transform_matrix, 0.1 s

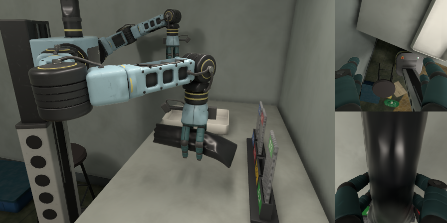R 432 -356 103, 0 0 -100, 32 95 0, 44, tips 19 -30 131, 19 30 130, -19 30 131, -19 -32 131. L 443 299 245, 0 0 -100, 0 -100 0, 112, tips 19 66 131, 19 -66 131, -19 -66 131, -19 66 131. Base. Camera 311 -908 412, 8 94 -34, 100 -9 0
right matrix: -0.946 0.325 -0.003 0.432 0.325 0.946 -0.002 -0.356 0.002 -0.003 -1.000 0.103; gripper: 0.044; thumb: 0.019 -0.030 0.131; index: 0.019 0.030 0.130; middle: -0.019 0.030 0.131; ring: -0.019 -0.032 0.131
left matrix: 1.000 0.001 -0.002 0.443 0.001 -1.000 0.002 0.299 -0.002 -0.002 -1.000 0.245; gripper: 0.112; thumb: 0.019 0.066 0.131; index: 0.019 -0.066 0.131; middle: -0.019 -0.066 0.131; ring: -0.019 0.066 0.131
base: 0.000 0.000 0.000

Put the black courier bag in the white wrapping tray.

right matrix: -0.946 0.324 -0.002 0.448 0.324 0.946 0.000 -0.287 0.002 -0.001 -1.000 0.102; gripper: 0.043; ring: -0.019 -0.031 0.131
left matrix: 1.000 0.001 -0.001 0.443 0.001 -1.000 0.001 0.300 -0.001 -0.001 -1.000 0.245
